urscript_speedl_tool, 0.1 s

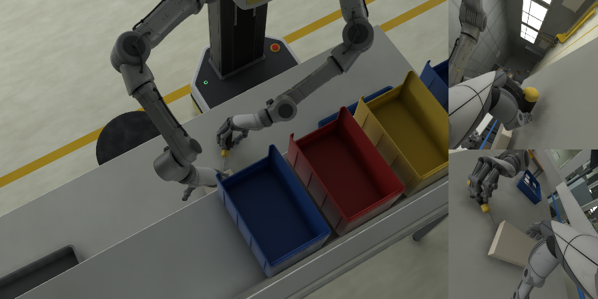R -69 1787 621, 1 97 -24, 98 4 21, 104, tips 7 -26 126, 25 128 125, 7 128 126, -11 128 122. L -11 1848 821, -47 76 -46, 86 50 -5, 24, tips 15 -30 134, 24 -70 136, 6 -70 135, -11 -65 131. Camera 1878, -1 92 39, 100 1 0

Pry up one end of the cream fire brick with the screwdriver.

speedl(in_tool([-0.068, -0.109, 0.019, 0.23, -0.08, 0.67]), a=5) # right
rq_move(0) # right
set_thumb([0.000, 0.000, 0.000]) # right
set_index([0.000, 0.000, 0.000]) # right
set_middle([0.000, 0.000, 0.000]) # right
set_ring([0.000, 0.000, 0.000]) # right
speedl(in_tool([-0.002, -0.014, -0.007, -0.01, 0.08, -0.05]), a=5) # left
rq_move(232) # left
set_thumb([0.000, 0.000, 0.000]) # left
set_index([0.000, 0.000, 0.000]) # left
set_middle([0.000, 0.000, 0.000]) # left
set_ring([0.000, 0.000, 0.000]) # left
